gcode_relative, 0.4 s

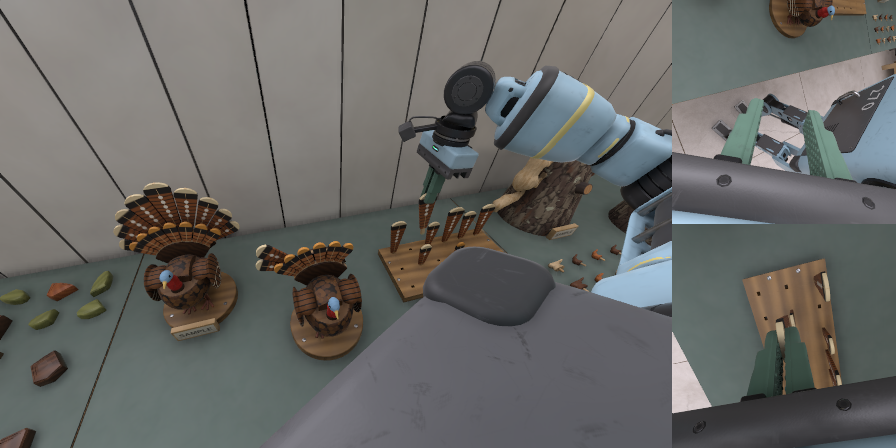R 363 -492 266, 4 8 -100, 91 -42 0, 5. L 328 257 410, 0 -70 -71, -72 -49 48, 37. Base. Head -40 42. Camera 145 -54 583, 57 -48 -66, -64 -77 0

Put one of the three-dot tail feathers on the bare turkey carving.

T1 G91 G1 X33.4 Y75.2 Z37.2 A-5.5 B2.5 C0.3 S0.0
